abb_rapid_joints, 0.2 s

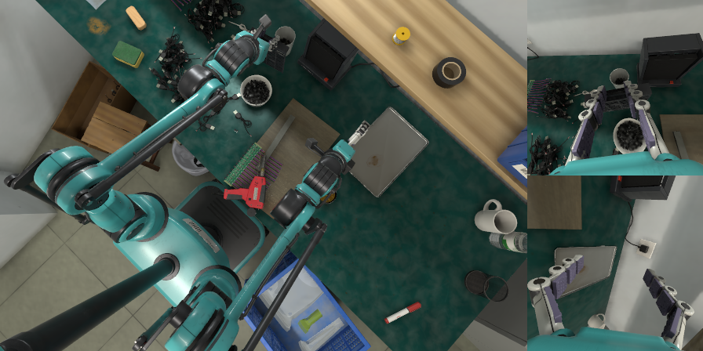R joints -4 13 123 -3 40 95, 679 -142 213, 76 2 -65, 65 1 76, 108. L joints 3 18 113 -13 45 -162, 718 249 246, 70 19 -69, 26 -97 0, 34. Torso joints 20. Camera 341 -92 1099, 8 7 -99, 70 -72 0
T_ROB_R: MoveAbsJ [-4.0,13.2,123.4,-3.2,40.5,94.6], vmax, fine, tool0;
T_ROB_R: g_MoveTo 107.5;
T_ROB_L: MoveAbsJ [2.6,17.6,113.3,-12.6,44.9,-162.3], vmax, fine, tool0;
T_ROB_L: g_MoveTo 34.5;
Set_torso [19.9];

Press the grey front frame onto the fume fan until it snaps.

T_ROB_R: MoveAbsJ [4.1,9.1,124.8,5.2,41.3,83.4], vmax, fine, tool0;
T_ROB_R: g_MoveTo 112.5;
T_ROB_L: MoveAbsJ [-3.5,19.0,113.5,-12.8,45.0,-162.1], vmax, fine, tool0;
T_ROB_L: g_MoveTo 0.2;
